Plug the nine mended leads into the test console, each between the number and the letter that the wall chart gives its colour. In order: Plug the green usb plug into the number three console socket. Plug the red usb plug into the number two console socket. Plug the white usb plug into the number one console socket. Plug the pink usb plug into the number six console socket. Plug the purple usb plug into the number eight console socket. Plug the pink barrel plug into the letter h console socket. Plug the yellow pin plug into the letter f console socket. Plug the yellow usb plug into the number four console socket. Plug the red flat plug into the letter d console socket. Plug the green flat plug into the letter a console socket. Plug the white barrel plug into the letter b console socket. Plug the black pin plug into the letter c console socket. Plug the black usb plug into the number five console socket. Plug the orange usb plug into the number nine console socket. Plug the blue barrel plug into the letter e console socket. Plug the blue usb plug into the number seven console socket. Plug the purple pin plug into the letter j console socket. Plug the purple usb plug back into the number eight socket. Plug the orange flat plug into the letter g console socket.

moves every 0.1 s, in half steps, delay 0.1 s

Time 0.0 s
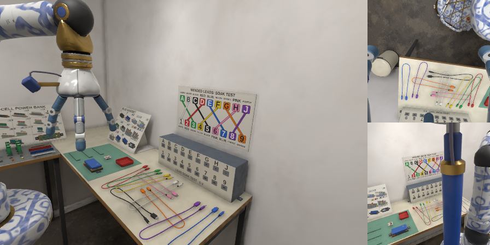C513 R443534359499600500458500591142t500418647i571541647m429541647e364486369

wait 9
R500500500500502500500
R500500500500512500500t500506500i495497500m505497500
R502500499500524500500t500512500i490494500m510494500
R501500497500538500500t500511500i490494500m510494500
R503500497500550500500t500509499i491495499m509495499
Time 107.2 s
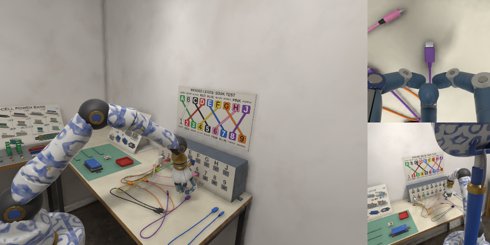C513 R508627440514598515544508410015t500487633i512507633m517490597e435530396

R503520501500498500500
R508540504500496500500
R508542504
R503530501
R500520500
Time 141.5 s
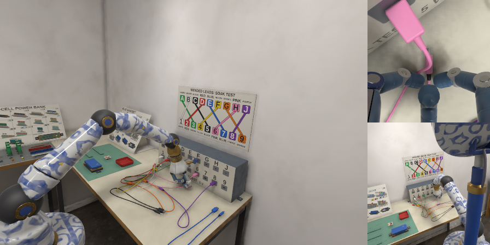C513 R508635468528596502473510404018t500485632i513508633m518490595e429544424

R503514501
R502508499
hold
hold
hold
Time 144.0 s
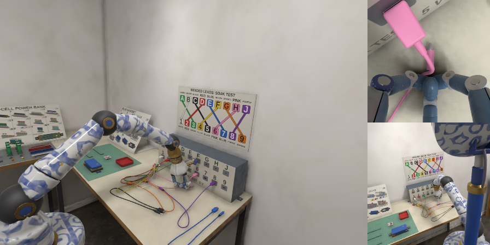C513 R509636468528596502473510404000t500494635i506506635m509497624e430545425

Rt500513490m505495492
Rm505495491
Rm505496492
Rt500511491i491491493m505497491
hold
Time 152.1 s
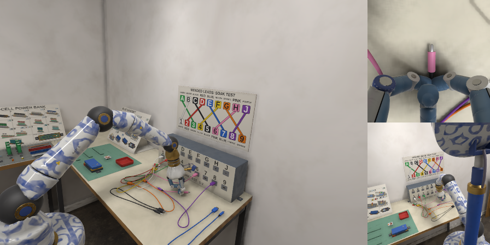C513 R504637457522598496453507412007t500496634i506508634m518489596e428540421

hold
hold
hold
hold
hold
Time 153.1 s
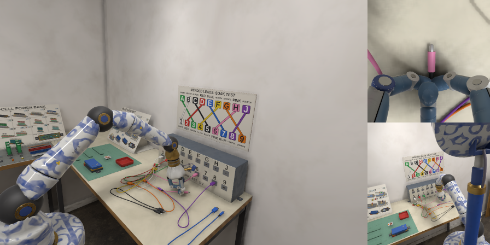C513 R503637457521598496453507412002t500492633i507506633m509494615e428540421

Ri507501499m482510512
Rt500499501i502500501m488507507
Rt500503501i499501501m490506506
Rm507496501
Rm511494489
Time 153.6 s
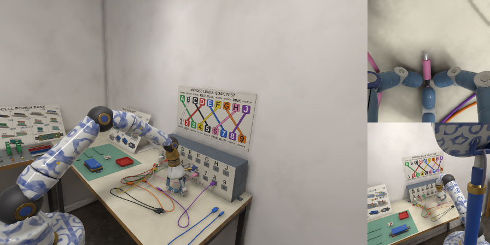C513 R504636457521598496453507412013t500483633i514508632m491505630e428540421

R500504500500502500500m511494489
Rm511494488
R500500500500500500500m509495487
Rm508495487
Rm508495486
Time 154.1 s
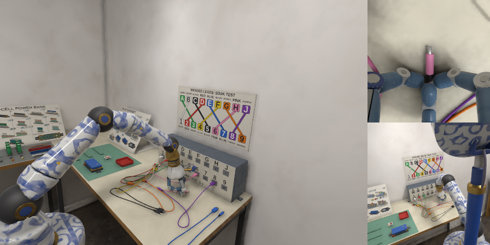C513 R503637457521598496452507412010t500485632i513508632m507496614e428540421

Rm507496488
Rm506496490
Rm506497491
hold
hold
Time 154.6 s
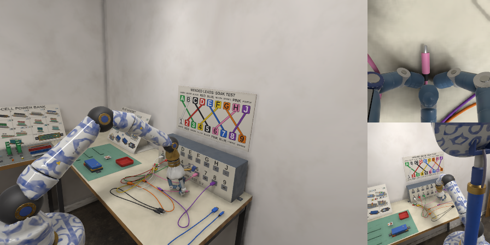C513 R503637457521598496452507412017t500485632i513508632m516491598e428540421

hold
hold
R502496499
R504494500
R506496500
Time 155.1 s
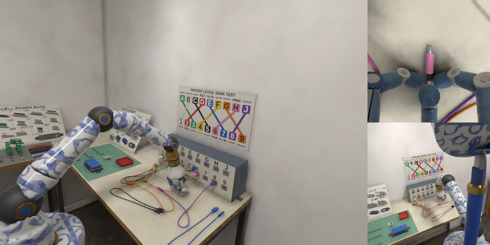C513 R504637457521598496452507412018t500485632i513508632m518490595e428540421

R506498500
R504502500
R500506500
R500504500
hold
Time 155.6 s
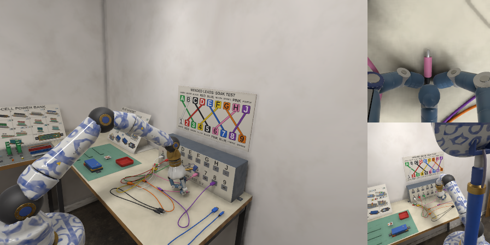C513 R505637457521598496452507412018t500485632i513508632m518490595e429541421

R500500500
hold
hold
hold
hold
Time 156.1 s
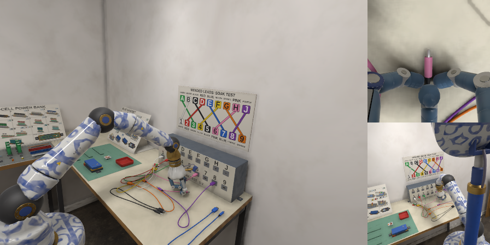C513 R505637457521598496452507412018t500485632i513508632m518490595e429541421

hold
Rt500502500m497501510
Rt500506500i496498500m482510537
hold
Rt500505500i496497500
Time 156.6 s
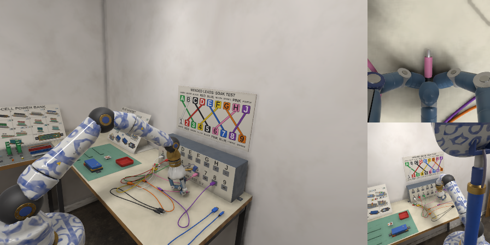C513 R505637457521598496452507412010t500488633i512507632m511494617e429541421

Rt500505500i496497500
Rt500506499i495496499
R502502499t500507499i495495499
Rt500507498i494494498
Rt500508498i494494498
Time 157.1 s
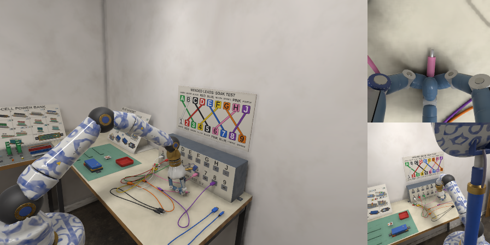C513 R505636457521598496452507412003t500492635i509508635m508497625e429541421

Rt500504497i497495496m493502507
Rt500506495i493493493m496500505
Rt500507495i492492493
Rt500507495
hold
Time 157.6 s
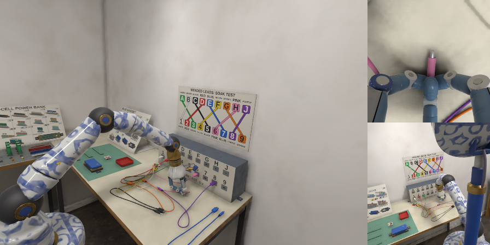C513 R505636457521598496452507412002t500493635i507508635m509497624e429541421

Ri493493494m505495492
hold
Rm505495492
Ri495493495m505496492
Rm505497491
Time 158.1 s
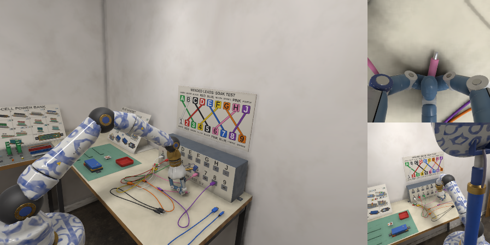C513 R505637457521598496452507412005t500493634i506507634m514492617e429541421

Rm505497491
Rm503498493
Rm501499494
hold
hold
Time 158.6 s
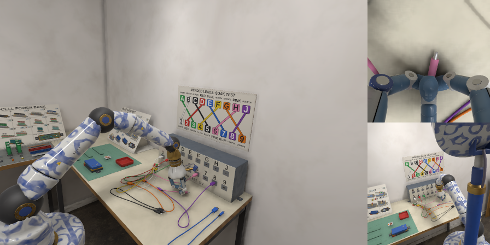C513 R505637457521598496452507412009t500493634i506507634m519489605e429541421

hold
R499484498
R499462498
R500438500
R502422499499498498500
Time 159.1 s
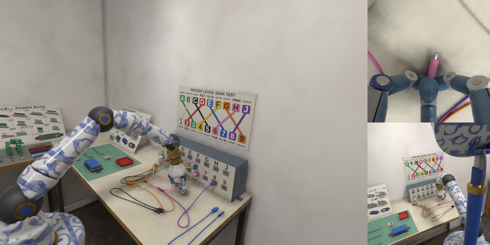C513 R505631457521598496452507412009t500493634i506507634m519489604e427538420

R507418491500486496500
R515420482501472491500
R527438471503458486500
R535458463506446483500
R542468457508440482500
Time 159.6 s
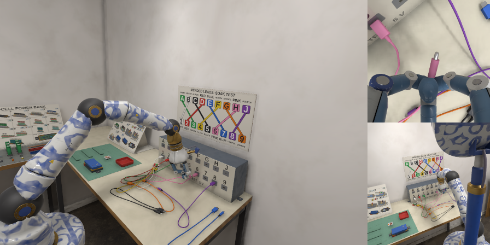C513 R509612453529596504476512404009t500493634i506507634m519489604e424529409

R542472457511440483500
R547476459513440484500
R554480467516440486500
R565492486517444487500
R573506507515452490500
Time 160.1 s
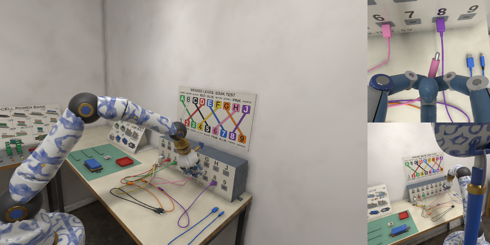C513 R522606444532589532532522408009t500493634i506508634m519489604e433528392

R563516521511470494500
R545518524507486497500
R525516523504494499500
R518512515502496499500
R510506509
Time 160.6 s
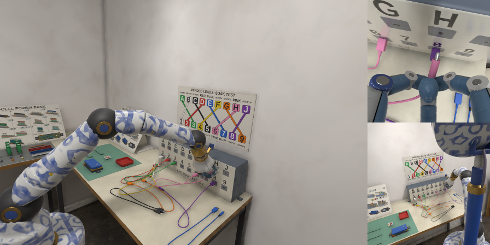C513 R535610449527586544551526418009t500493634i506508634m519489604e445538392

R507504506502500499500
hold
hold
hold
hold
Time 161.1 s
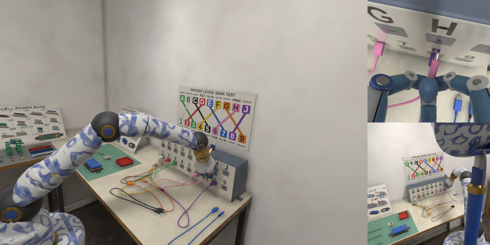C513 R536610450527585545551526418009t500493634i506508634m519489604e445538392

R503500507
R505502513
R506502511
R506500504
R506498504
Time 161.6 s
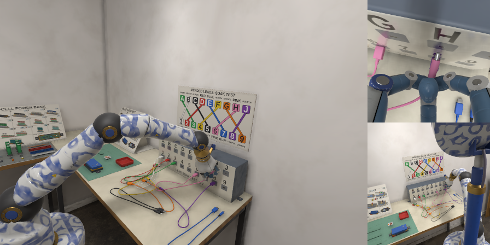C513 R537611452527585545551526418009t500493634i506508634m519489604e447540394

R505498507
R504496505
R503494503
R503492503
R503492501
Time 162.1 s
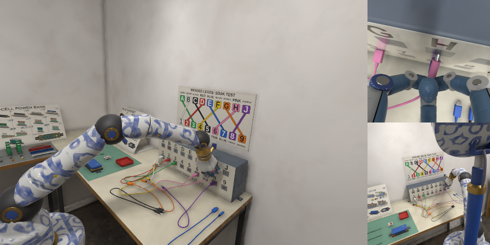C513 R538610453527585545551526418009t500494634i506508634m519489604e447541394

R503488501502500499500
R503486501503500497500
R504486500505500496500
R505486502505500496500
R507484502505500496500
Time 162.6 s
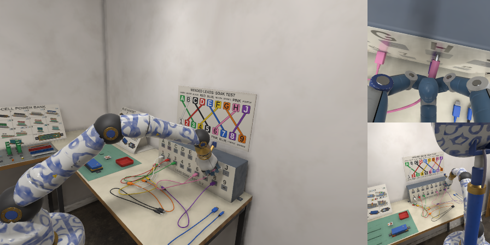C513 R538607453529584546552527419009t500494634i504509633m519489604e447540393

R507484502505500496500m500500496
hold
Rt500504497m500500496
R504496505502500499500m500500496
Ri498492497
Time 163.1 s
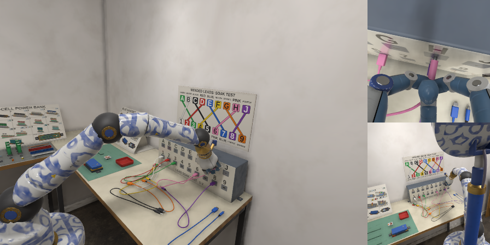C513 R539605453530582548553528420009t500493634i504508633m518489600e446539392

Rm499501496
hold
hold
hold
hold
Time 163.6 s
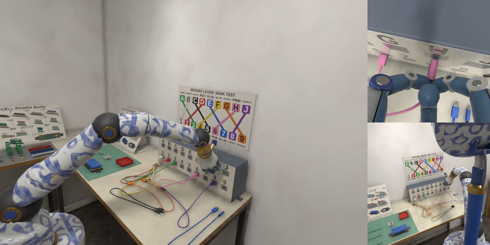C513 R539605453529582549553529420008t500493634i504508633m518490595e446539392

hold
R509496507
R512496510
R515496511
R515496511
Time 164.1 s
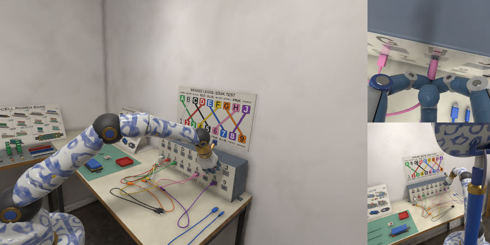C513 R539605454529582549553528420008t500493634i504508632m518490595e447541393

R512494510
R513496512
R515498511t500503499
R514500510
R509502507
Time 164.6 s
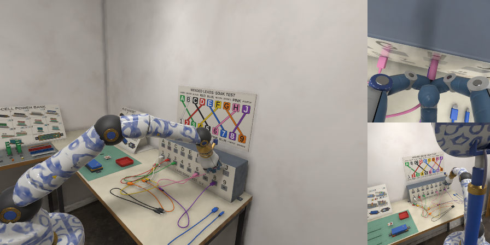C513 R540605454529583548553528420008t500493633i504509632m518490595e448541393

R504502505
R503502503
hold
hold
hold
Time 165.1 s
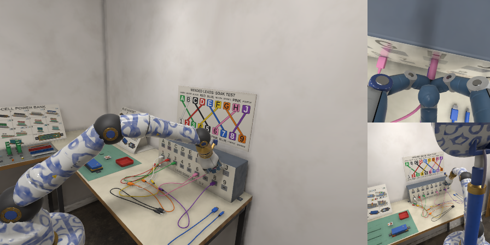C513 R540605454530582549553529420008t500493634i504508633m518490595e447540393

Rt500494499i507504504
Rt500494501i509503506
Rt500494501i511500506
Rt500494500i512499505
Rt500494500i508502504
